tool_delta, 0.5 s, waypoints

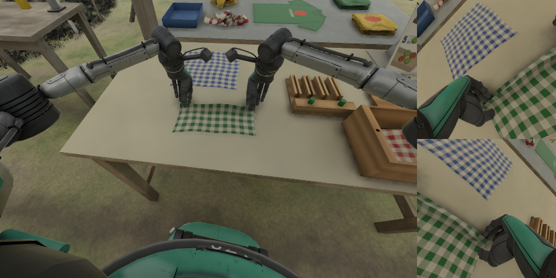R 141 418 427, -5 93 -36, 11 37 92, 28, tips 15 25 124, 21 68 125, 4 68 125, -13 69 122, -28 71 109. L -95 420 450, -5 92 -38, -12 -38 -92, 25, tips 15 -27 125, 21 -67 126, 4 -67 126, -13 -68 122, -28 -70 110. Base. Head 11 49. Camera 453, -2 83 56, 100 3 0

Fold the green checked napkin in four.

R478501489489500499513t500494500i500506500m500506500r500506500l500507500 L480499490510500500511t500505500i500495500m500495500r500495500l500496500 B500500500
